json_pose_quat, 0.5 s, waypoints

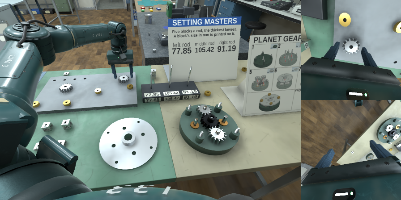R 382 -291 334, 0 0 -100, 0 100 0, 110. L 548 459 50, -1 -1 -100, -59 81 0, 68. Base. Head 30 43. Camera 101 42 445, 63 37 -69, 51 -86 0
{"right": {"position": [0.382, -0.291, 0.334], "rotation": [0.000, 0.000, -1.000, 0.000], "gripper": 0.110}, "left": {"position": [0.548, 0.459, 0.050], "rotation": [0.005, 0.309, -0.951, 0.003], "gripper": 0.068}, "base": [0.000, 0.000, 0.000], "head": [0.532, 0.756]}

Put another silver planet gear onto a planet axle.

{"left": {"position": [0.548, 0.459, 0.036], "gripper": 0.044}, "head": [0.531, 0.755]}
